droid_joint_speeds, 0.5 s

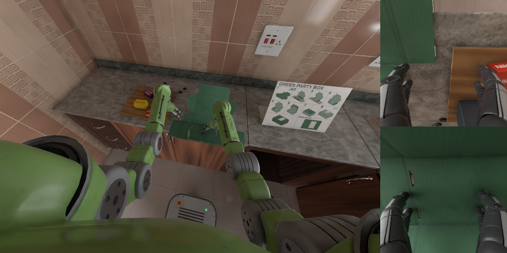R joints -17 14 44 33 36 -112 -37, 572 -51 896, 1 0 -100, 0 100 0, 126, tips 18 -74 146, 18 74 146, -18 74 147, -18 -74 146. L joints 9 21 32 44 36 -107 -65, 643 277 922, 17 -1 -99, 1 100 -1, 126, tips 18 74 146, 18 -74 146, -18 -74 147, -18 74 147. Torso joints 806. Base. Head 12 56. Camera 101 16 1640, 54 12 -83, 21 -98 0

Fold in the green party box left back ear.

[0.00, -0.01, 0.01, 0.00, 0.00, 0.00, 0.00, 0.07, 0.000, 0.000, 0.000, 0.000, 0.001, 0.002, 0.000, 0.000, 0.000, 0.000, 0.000, 0.000, -0.07, 0.29, -0.27, -0.16, -0.19, 0.48, -0.15, 0.00, 0.000, 0.000, 0.000, 0.000, 0.000, 0.000, 0.000, 0.000, 0.000, 0.000, 0.000, 0.000, 0.000, 0.000, 0.000, 0.000, 0.00, 0.00]
